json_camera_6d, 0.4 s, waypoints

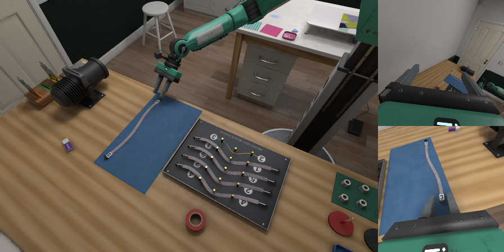R -133 -147 930, -44 87 23, -78 -50 38, 31. L 384 90 192, -99 4 11, 2 -88 48, 110. Camera 710, -2 -58 -81
{"right": {"position": [-0.133, -0.147, 0.930], "rotation": [-0.444, 0.008, -0.896, -0.779, -0.497, 0.382], "gripper": 0.031}, "left": {"position": [0.384, 0.090, 0.192], "rotation": [-0.114, -0.482, -0.869, 0.022, -0.875, 0.483], "gripper": 0.110}}

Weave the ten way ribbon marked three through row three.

{"right": {"position": [-0.135, -0.126, 0.949], "rotation": [-0.445, 0.010, -0.895, -0.779, -0.497, 0.382], "gripper": 0.031}, "left": {"position": [0.384, 0.090, 0.192], "rotation": [-0.113, -0.482, -0.869, 0.022, -0.875, 0.483], "gripper": 0.110}}
